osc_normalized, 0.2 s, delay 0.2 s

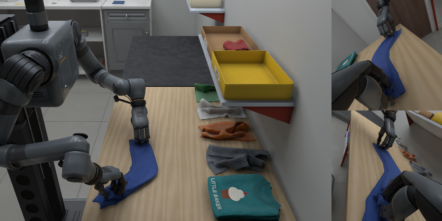R 300 -322 22, 3 3 -100, 67 74 4, 18, tips 17 30 124, 25 64 125, 6 64 124, -14 64 121. L 377 -19 19, 0 -3 -100, -23 97 -3, 20, tips 17 -29 124, 25 -66 124, 6 -66 124, -14 -65 121. Base. Camera 477 -1061 782, 1 86 -51, 100 -1 0

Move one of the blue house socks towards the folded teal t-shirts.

[-0.007, -0.015, 0.000, 0.000, 0.000, 0.000, 0.38, 0.000, -0.017, 0.000, 0.007, 0.018, 0.000, 0.000, 0.020, 0.000, -0.001, 0.015, 0.000, -0.001, 0.016, -0.004, 0.000, 0.000, 0.000, 0.26, 0.000, 0.007, 0.001, 0.002, -0.021, 0.001, 0.000, -0.020, 0.002, -0.001, -0.008, 0.000, 0.000, 0.000, 0.000]
